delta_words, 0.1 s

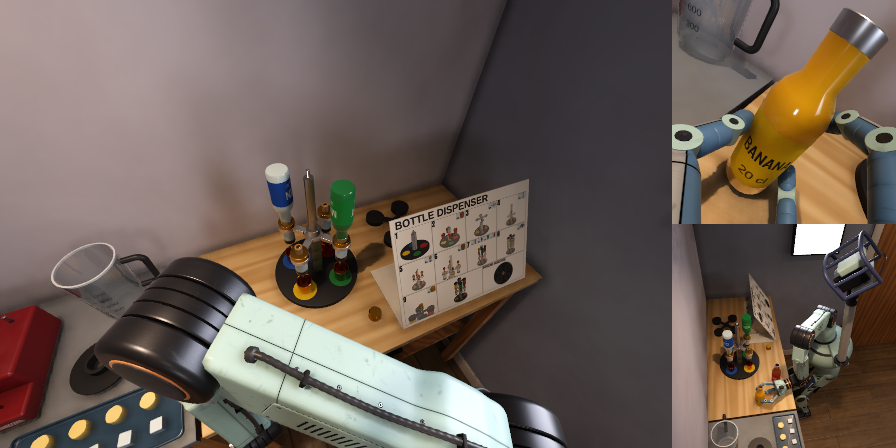R -285 639 268, -57 16 80, 81 1 58, 63, tips 0 -37 147, 33 23 147, -33 23 147. Base. Camera 712, 0 73 68, 100 0 0

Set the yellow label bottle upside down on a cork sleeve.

R right 4 up 40 away 8 tipnear 3 cw 3 tipleft 10 close 15t500524492i491481496m510482496 B500500500
